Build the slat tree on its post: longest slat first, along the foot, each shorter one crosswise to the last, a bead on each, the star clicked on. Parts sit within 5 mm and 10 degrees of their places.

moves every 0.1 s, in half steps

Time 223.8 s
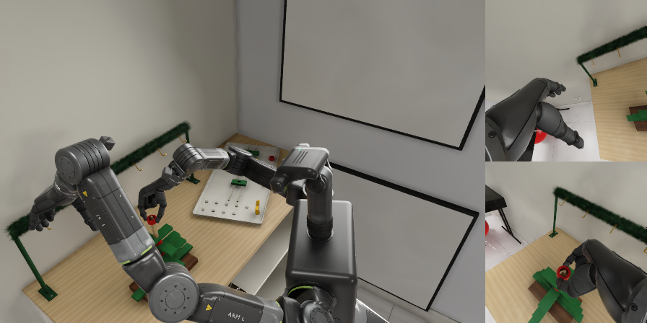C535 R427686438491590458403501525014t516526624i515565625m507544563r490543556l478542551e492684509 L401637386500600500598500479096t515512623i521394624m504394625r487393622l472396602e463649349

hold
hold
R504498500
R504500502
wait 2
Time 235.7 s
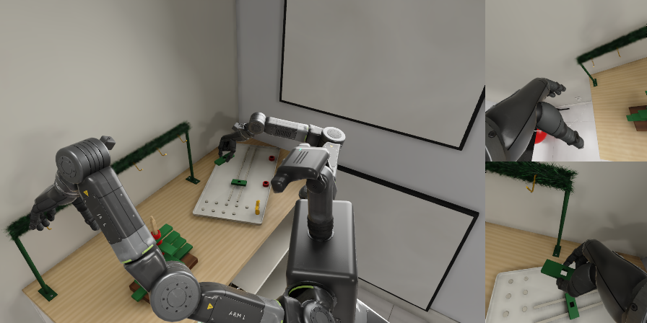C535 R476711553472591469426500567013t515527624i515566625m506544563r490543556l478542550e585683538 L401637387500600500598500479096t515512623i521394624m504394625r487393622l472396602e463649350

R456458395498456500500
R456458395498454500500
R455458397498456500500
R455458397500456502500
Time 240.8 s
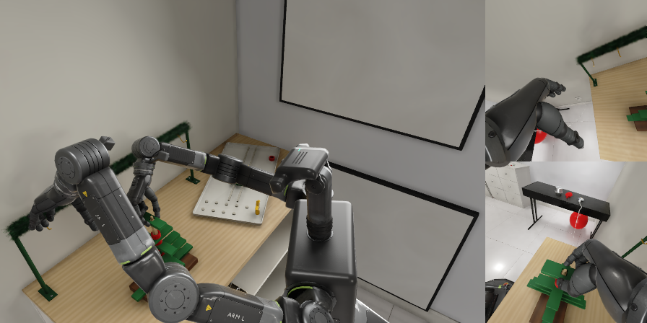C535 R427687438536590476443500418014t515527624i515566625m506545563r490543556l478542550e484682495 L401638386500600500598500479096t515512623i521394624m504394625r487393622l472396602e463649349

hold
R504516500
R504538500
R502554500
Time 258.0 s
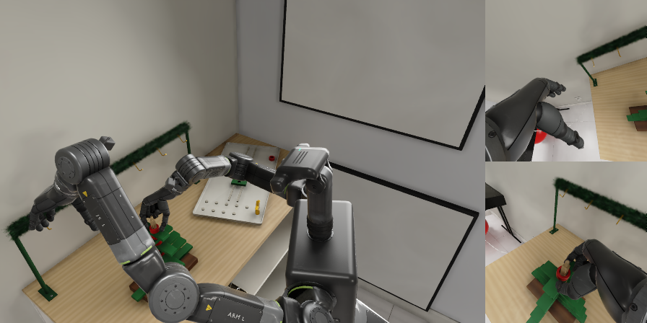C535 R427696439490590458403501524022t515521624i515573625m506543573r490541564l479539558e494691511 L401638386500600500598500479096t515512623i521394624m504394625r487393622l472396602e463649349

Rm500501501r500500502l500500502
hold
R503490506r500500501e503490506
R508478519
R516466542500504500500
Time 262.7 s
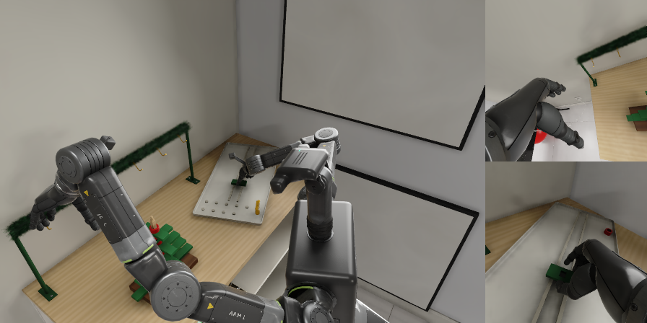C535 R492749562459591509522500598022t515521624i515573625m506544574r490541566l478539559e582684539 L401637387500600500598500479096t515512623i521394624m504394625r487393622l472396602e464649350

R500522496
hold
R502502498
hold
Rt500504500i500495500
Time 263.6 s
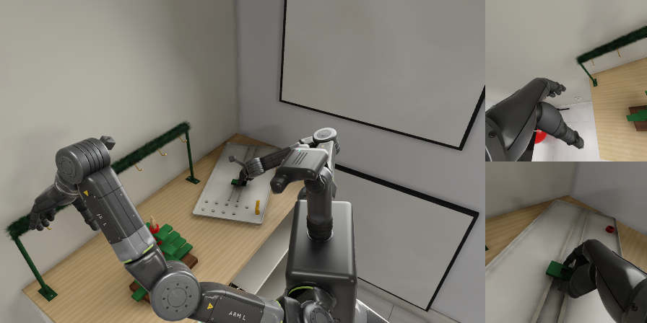C535 R492751562459591509522500598016t515525624i515568626m506544574r490541566l478539559e581684539 L401637386500600500598500479096t515512623i521394624m504394625r487393622l472396602e464649350

Rt500499500i500498499
Rt501508498i501491497m500500499r500500499l501500499
Rt501516496i502484495m500500497r500500497l501500497
Rt502522494i503481494
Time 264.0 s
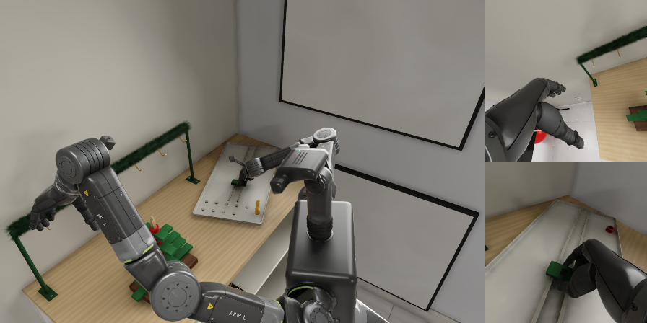C535 R492751562459591509522500598014t515525624i515565625m506544573r490541565l479539558e581684539 L401637387500600500598500479096t515512623i521394624m504394625r487393622l472396602e464649350

Rm500500497r500500497l501500497
Rt502521494i503481494m500500497r500500497l501501498
Rm500500497l501501498
Rm500500497r500500497l500500498
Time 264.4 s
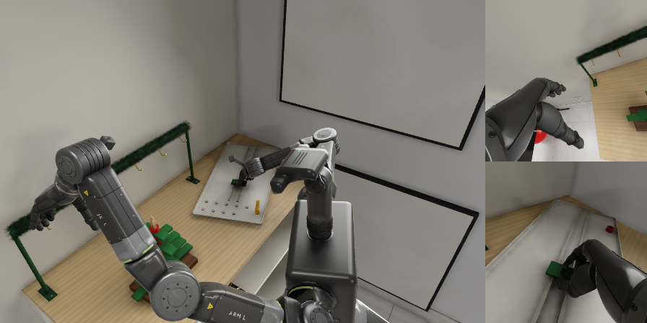C535 R492751562459591509522500598013t515526624i515565625m506544569r490541561l479540555e581684539 L401637387500600500598500479096t515512623i521394624m504394625r487393622l472396602e464649350

hold
Rm500500497r500501497l500500498
R502494498
R502480498m500500497r500501498
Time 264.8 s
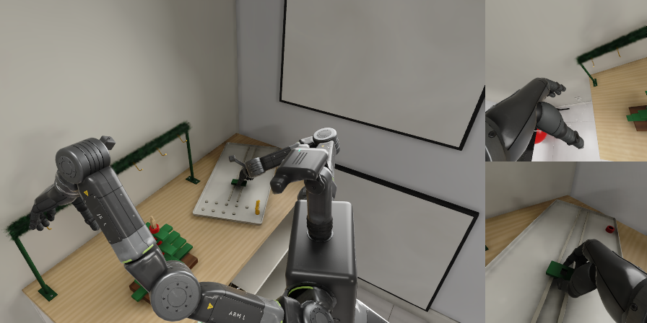C535 R492751562459591509522500598013t515526624i515565625m506544565r490541558l479540552e581684539 L401638387500600500598500479096t515512623i521394624m504394625r487393622l472396602e464649350

R499460494r500501498l500501499
R488440479500494500500
R475428462500488500500m500501499r499501499l500501499
R459424442500480500500
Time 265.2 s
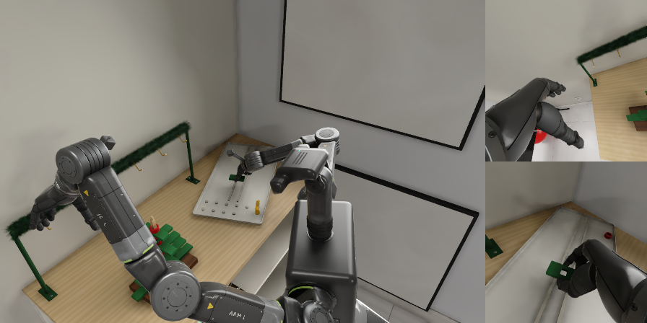C535 R489740558459591507517500598014t515526624i515565625m506544563r490542556l478541551e582684539 L401637386500600500598500479096t515512623i521394624m504394625r487393622l472396602e464649350

R449428427500474500500
R441432418500470502500
R440436414500468502500
R440442412500468500500
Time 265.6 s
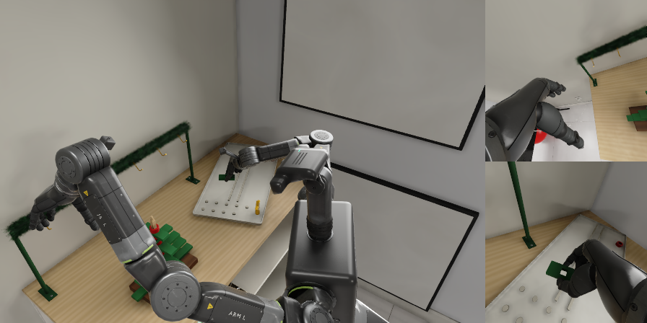C535 R478727542458591499498500600014t515526624i515565625m506545563r490542556l478541551e575688541 L401638386500600500598500479096t515512623i521394624m504394625r487393622l472396602e464649350

R438442412500468500500e426526513
R438446410500468500500e419522508
R438444410500468500500
R438448410500468500500
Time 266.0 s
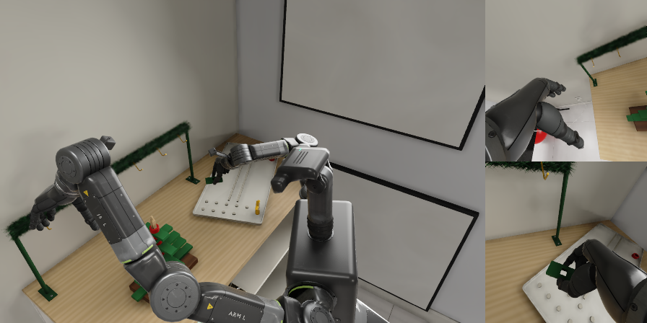C535 R466717525459591490477500597014t515526624i515565625m506545563r490542556l478541551e560692543 L401638387500600500598500479096t515512623i521394624m504394625r487393622l472396602e463649350

R436446412500468502500
R436446412500468502500
R438446410500468500500
R440446408500468500500
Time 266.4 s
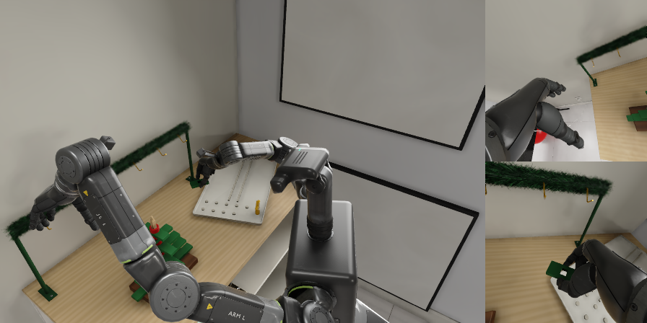C535 R453707508462591482457500590014t515526624i515565625m506545563r490542556l478541551e541695541 L401638387500600500598500479096t515512623i521394624m504394625r487393622l472396602e464649350

R440446408500470500500
R440446410500472502500e409484467
R442444410500472502500
R444444406500472500500
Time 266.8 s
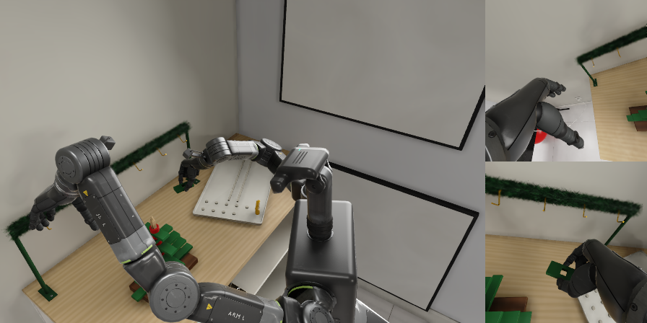C535 R441697490466591475440500580014t515526624i515565625m506545563r490542556l478541551e522692534 L401637386500600500598500479096t515512623i521394624m504394625r487393622l472396602e464649350

R449444405500474500500
R451442403500476502500
R455440403500478502500
R459440402500480502500
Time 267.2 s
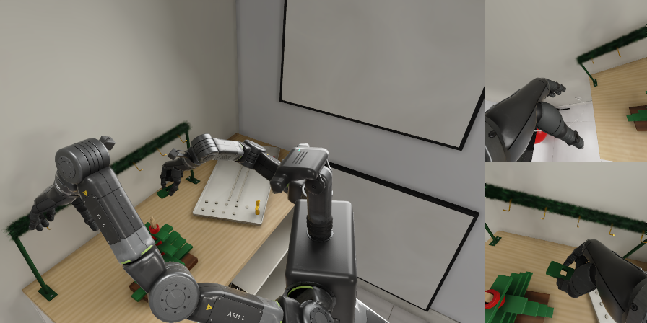C535 R432686472471591470428500569014t515526624i515565625m506545563r490542556l478541551e505687524 L401638386500600500598500479096t515512623i521394624m504394625r487393622l472396602e464649350

R463442400500484500500e436456434
R470446395500484500500e448442435
R476450393500484502500e458436436
R489468399500486502500e465456443
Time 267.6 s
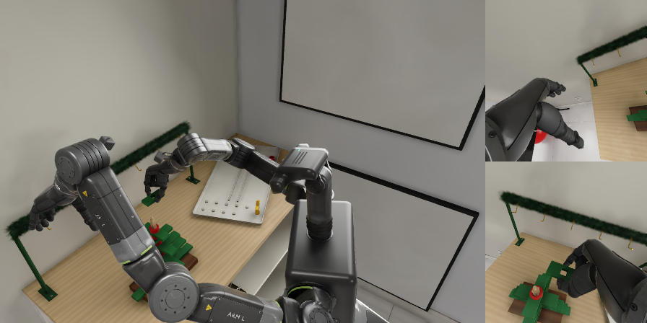C535 R426677452475591467421500561014t515526624i515565625m506545563r490542556l478541551e495676511 L401637386500600500598500479096t515512623i521394624m504394625r487393622l472396602e464649350

R501490408498488502500e467480447
R509510429498492500500e477500466
R510520453500494500500
R510514479500496500500
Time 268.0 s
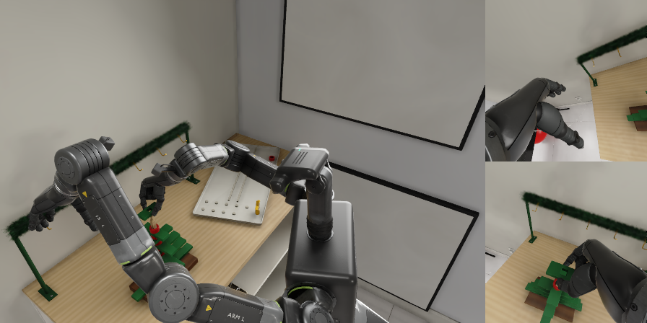C535 R427679439477591466418500557014t515526624i515565625m506545563r490542556l478541551e490674503 L401638386500600500598500479096t515512623i521394624m504394625r487393622l472396602e464649350

R507506493
hold
hold
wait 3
R504498502
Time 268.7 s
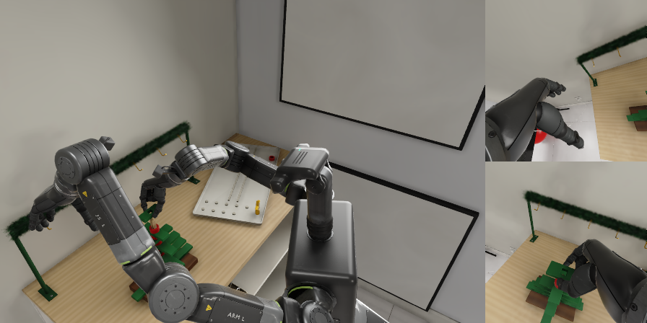C535 R427679438477591465417501556014t515526624i515565625m506545563r490542556l478541551e490674503 L401638386500600500598500479096t515512623i521394624m504394625r487393622l472396602e463649349

hold
R504498502
hold
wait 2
R502500500
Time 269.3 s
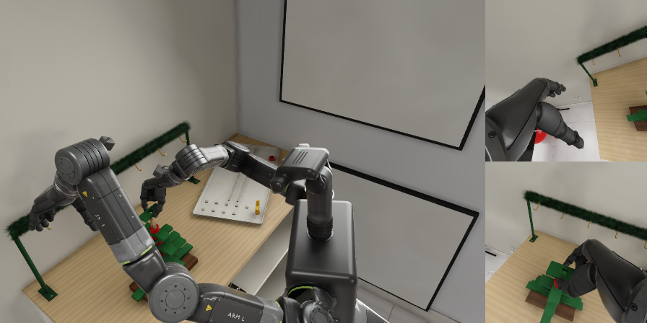C535 R427679439477591465417501556014t515526624i515565625m506545563r490542556l478541551e490675503 L401638386500600500598500479096t515512623i521394624m504394625r487393622l472396602e463649349

R502504498500500502500
R502508498
R502510500
R502510500
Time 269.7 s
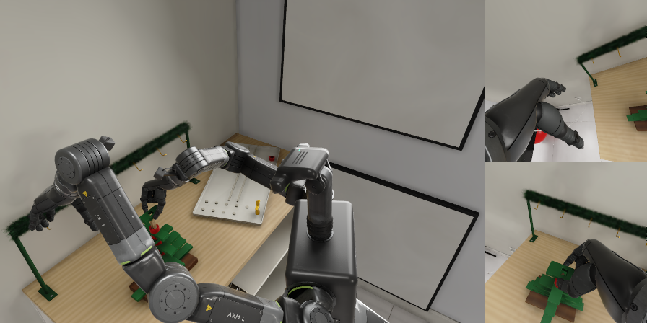C535 R427681439476591465417500556014t515526624i515565625m506545563r490542556l478541551e490676504 L401638386500600500598500479096t515512623i521394624m504394625r487393622l472396602e463649349

R504510500
R504510498
R502510500
R502512500
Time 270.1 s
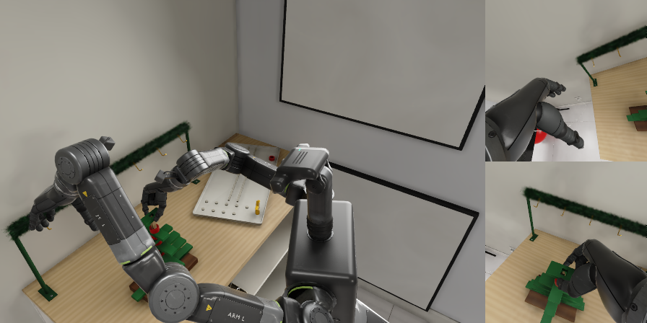C535 R427684439476590465417500556014t515526624i515565625m506545563r490542556l478541551e490677504 L401638386500600500598500479096t515512623i521394624m504394625r487393622l472396602e463649349

R502512500
R502510500
R502510500
R502510500
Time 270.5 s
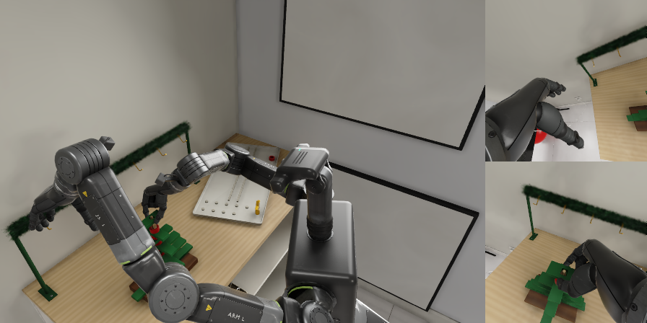C535 R427686439476590465417500556014t515526624i515565625m506545563r490542556l478541551e490679505 L401638386500600500598500479096t515512623i521394624m504394625r487393622l472396602e463649349

R504508498
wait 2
R502498500
hold
R502502500
R502516500
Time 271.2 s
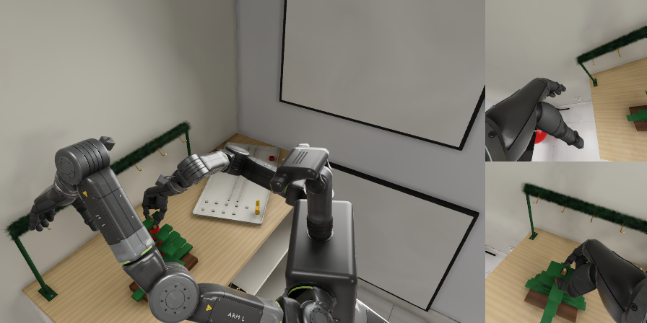C535 R427687438476590465417500556014t515526624i515565625m506545563r490542556l478541551e490680505 L401638386500600500598500479096t515512623i521394624m504394625r487393622l472396602e463649349

R502528500
R502526500
R502518500t500514497i502487497l500501500
Rt500503499i500497499l500501500
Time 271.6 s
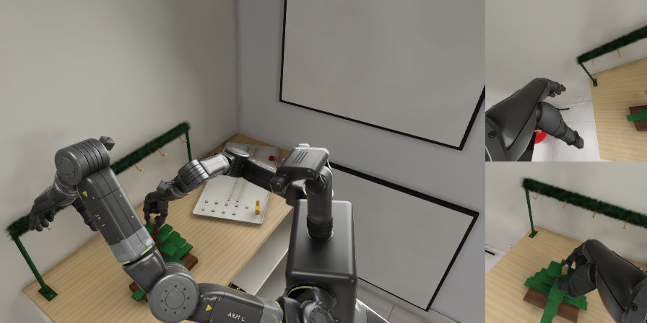C535 R427692438476591465417500556014t515526624i515566625m506545563r490542556l478541551e490683506 L401638386500600500598500479096t515512623i521394624m504394625r487393622l472396602e463649349

Rt500499500i500501500l500499500
Rt500498500i500501500l500499500
Rt500498500i500501500
Rt500498500i500502500
Rt500497500i500503500
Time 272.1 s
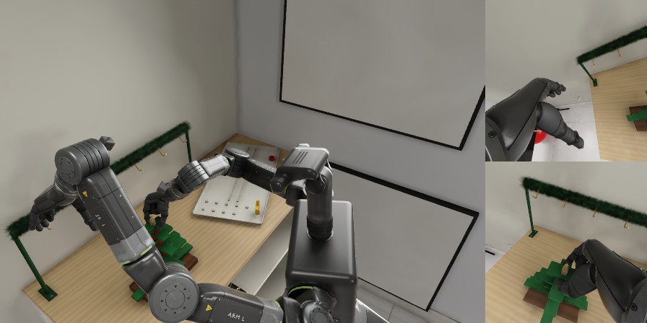C535 R427693438476590465417500556018t514523624i515568625m506545563r490542556l478541551e490683506 L401638386500600500598500479096t515512623i521394624m504394625r487393622l472396602e463649349

Rt500498500m500500501
Ri500502500m500499505r500499504l501498502
Rm500500506l501499505
Ri500501500m500500506r500499507
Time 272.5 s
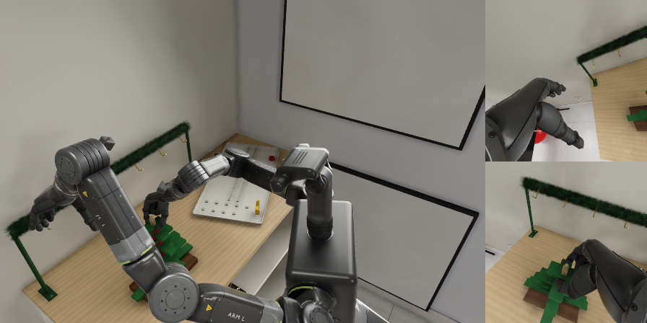C535 R427693438476590465417500556021t514522624i515571625m506544568r490541560l478539554e490683506 L401638386500600500598500479096t515512623i521394624m504394625r487393622l472396602e463649349

Rm500500506r500499505l501500503
Rm500499504r500499505
Rm500499503r500500502l500500502
Rm500500502r500500502l500500502
hold
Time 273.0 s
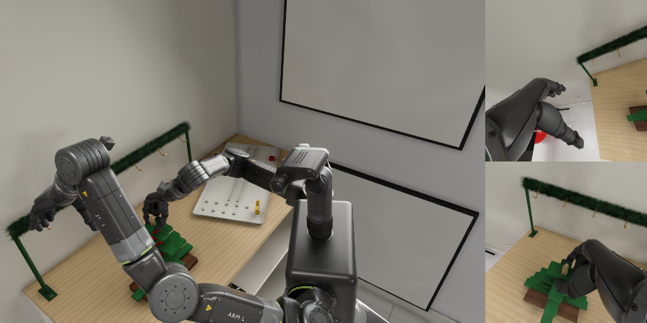C535 R427693438476590465417500556021t514522624i515572625m507543573r490541565l478539558e490683506 L401638386500600500598500479096t515512623i521394624m504394625r487393622l472396602e463649349

R507490509l501500502
R514476519
R529464539500502500500
R541462556500504500500e532484541
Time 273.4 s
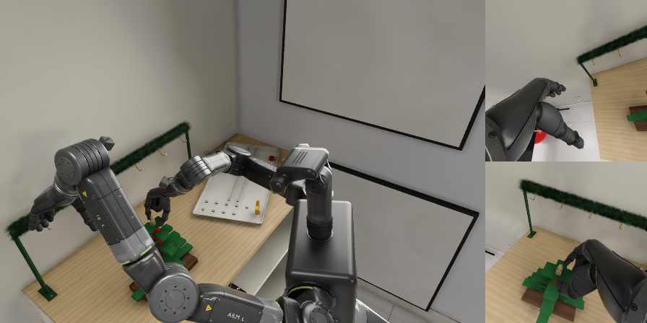C535 R429689442476590465418500557021t514522624i515572625m507544574r490540566l479539559e492682508 L401638386500600500598500479096t515512623i521394624m504394625r487393622l472396602e463649349

R553472577500506500500e549490559
R560486592500508500500e566496572
R565502600500512500500e583494580
R567514603500514500500e593500579
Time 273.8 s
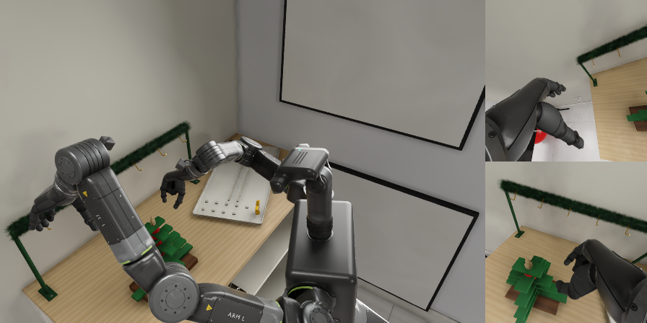C535 R440686458473590466421500561021t514522624i515572625m507544574r490540566l479539559e504680522 L401637386500600500598500479096t515512623i521394624m504394625r487393622l472396602e464649350

R565522600500514498500
R563526598500514498500
R563528596500514498500
R563530598502516500500
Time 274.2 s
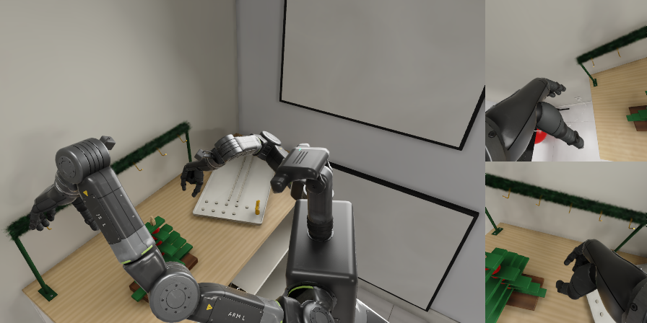C535 R452691478471590469427500568021t514522624i515572625m507544574r490540566l479539559e523684535 L401637386500600500598500479096t515512623i521394624m504394625r487393622l472396602e463649350

R563528598502516500500
R563530596500514498500
R563530596500514498500
R563530596500516500500
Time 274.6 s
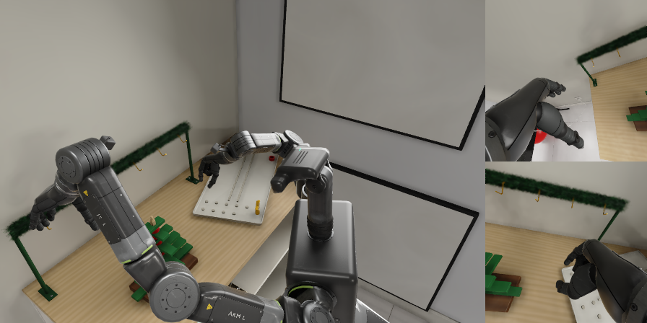C535 R463697495468590471433500575021t514522624i515572625m507544574r490540566l479539559e547688542 L401637387500600500598500479096t515512623i521394624m504394625r487393622l472396602e464649350

R563530596500516500500
R563530596500516500500
R563530594500514500500
R563530594502516500500
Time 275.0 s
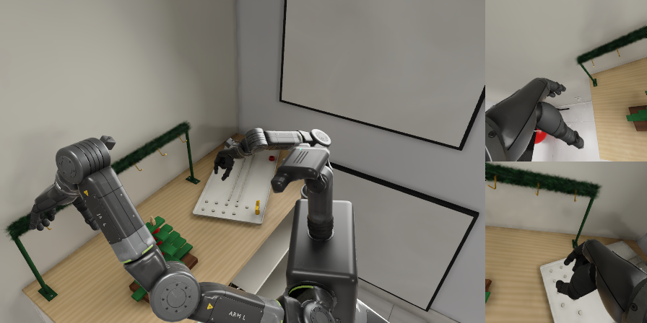C535 R476704517465590475443500582021t514522624i515572625m507544574r490540566l479539559e575687541 L401637387500600500598500479096t515512623i521394624m504394625r487393622l472396602e464649350

R563530596502516500500e616486465
R563530596500516500500e604486460
R561530596500516500500e592486458
R563530596500516500500e578482457
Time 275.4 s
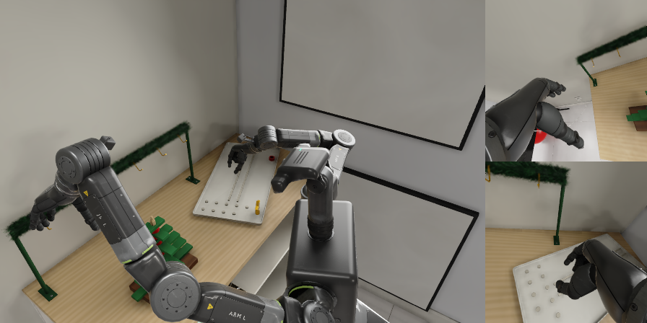C535 R487709533463590479450500587021t514522624i515572625m507544574r490540566l479539559e595684534 L401638386500600500598500479096t515512623i521394624m504394625r487393622l472396602e464649350

R563530596500516500500e566490460
R563530596500516500500e554496465
R561530596502516500500
R561530596502516500500
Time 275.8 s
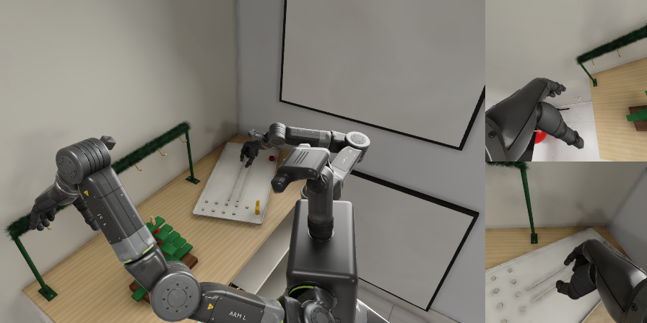C535 R500717555460590483461500592021t514522624i515572625m507544574r490540566l479539559e607682527 L402637386500600500598500479096t515512623i521394624m504394625r487393622l472396602e464649350

R563532596502516498500
R561532594500516498500
R561532596500516500500
R561532596500516500500e509508495
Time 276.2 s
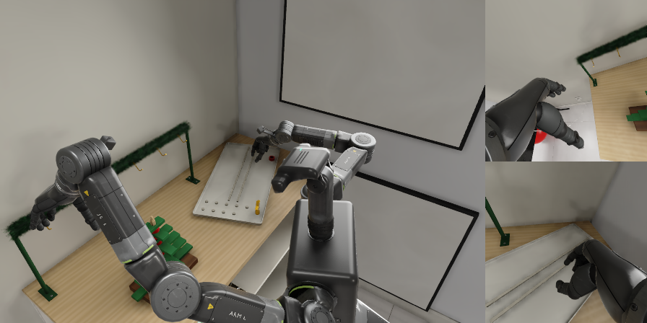C535 R512723574460590487470501596021t514522624i515572625m507544574r490540566l479539559e611681523 L402637386500600500598500479096t515512623i521394624m504394625r487393622l472396602e463649350

R561534596502516500500e504512498
R559534594502516500500e498512504
R559538594502516500500
R560540592500514500500
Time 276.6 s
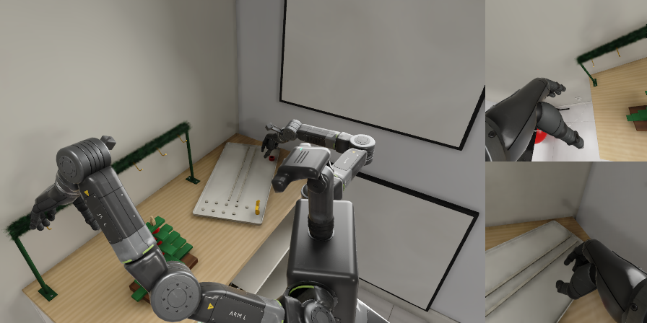C535 R524731593458590491480500598021t514522624i515572625m507544574r490540566l479539559e611683524 L402637387500600500598500479096t515512623i521394624m504394625r487393622l472396602e463649350

R554546585500514500500
R547548575502512500500
R535544556502510498500
R527538537502508498500
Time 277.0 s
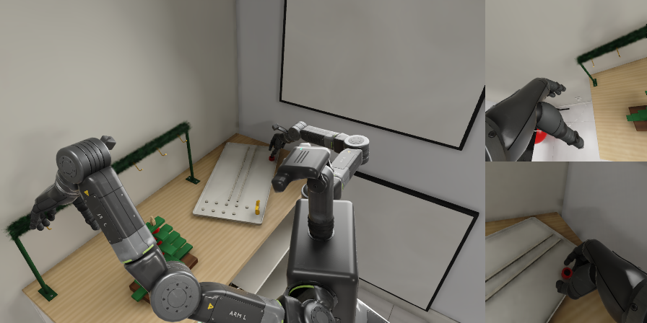C535 R532739607457590494487500599021t514522624i515572625m507544574r490540566l479539559e607685527 L402637387500600500598500479096t515512623i521394624m504394625r487393622l472396602e463649349

R514522519
R507510507
hold
hold
